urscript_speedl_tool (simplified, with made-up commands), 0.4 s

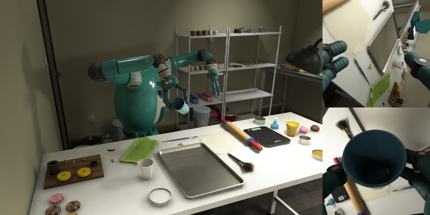R 77 378 1127, 41 86 -31, -86 48 19, 55, tips 0 -38 146, 12 35 147, -12 33 146. L 338 395 1483, 1 53 -85, -23 -83 -51, 73, tips 0 46 146, 12 -45 146, -12 -44 147. Base. Camera 652, -1 33 94, 100 3 0

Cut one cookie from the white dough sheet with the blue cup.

right: speedl(in_tool([-0.203, -0.118, 0.019, 0.37, -0.49, 0.05]), a=5)
right: rq_move(174)
right: set_thumb([0.000, 0.000, 0.000])
right: set_index([0.000, 0.000, 0.000])
right: set_middle([0.000, 0.000, 0.000])
left: speedl(in_tool([-0.013, 0.038, 0.003, -0.13, 0.16, -0.60]), a=5)
left: rq_move(106)
left: set_thumb([0.000, 0.000, 0.000])
left: set_index([0.000, 0.000, 0.000])
left: set_middle([0.000, 0.000, 0.000])
set_base([0.000, 0.000, 0.000])
